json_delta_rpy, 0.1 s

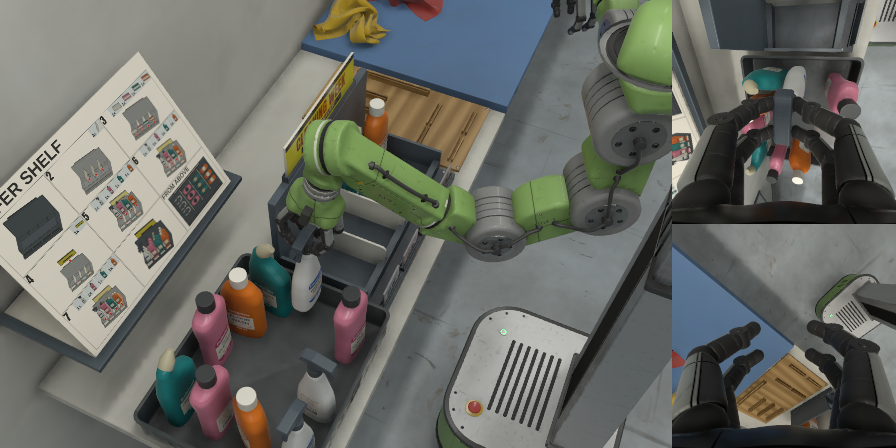R 250 -537 211, 0 0 -100, -70 71 0, 50, tips 18 -33 146, 18 33 147, -18 33 147, -18 -33 146. L 501 352 282, 21 0 -98, -98 1 -21, 14, tips 19 14 146, 18 -16 146, -18 -16 146, -18 15 146. Base. Camera 125 1020 1311, 26 -55 -79, -90 -43 0

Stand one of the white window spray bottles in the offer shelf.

{"left": {"position": {"x": 8.6, "y": -23.3, "z": 2.5}, "grip": 0.00}}
